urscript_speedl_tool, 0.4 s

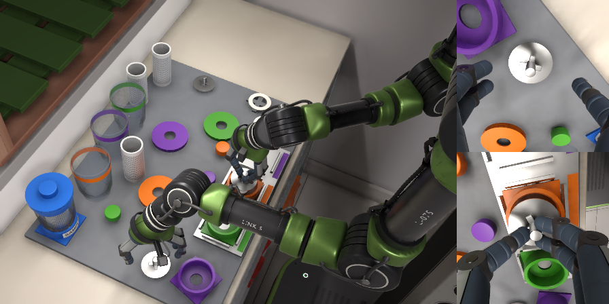R 127 1023 702, 0 100 1, 87 0 -49, 3, tips 0 -11 145, 12 10 146, -12 9 147. L -73 1042 490, 0 100 -1, -96 0 -27, 87, tips 0 53 145, 12 -51 147, -12 -51 147. Base. Camera 1918, 7 80 60, 100 -9 0

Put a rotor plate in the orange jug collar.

speedl(in_tool([0.000, 0.001, 0.013, 0.00, 0.00, -0.01]), a=5) # right
rq_move(255) # right
set_thumb([0.000, 0.000, 0.000]) # right
set_index([0.000, 0.000, 0.000]) # right
set_middle([0.000, 0.000, 0.000]) # right
speedl(in_tool([0.001, 0.000, 0.012, 0.01, -0.02, -0.02]), a=5) # left
rq_move(94) # left
set_thumb([0.000, -0.018, 0.000]) # left
set_index([0.000, 0.016, 0.000]) # left
set_middle([0.000, 0.018, 0.000]) # left
set_base([0.000, 0.000, 0.000])
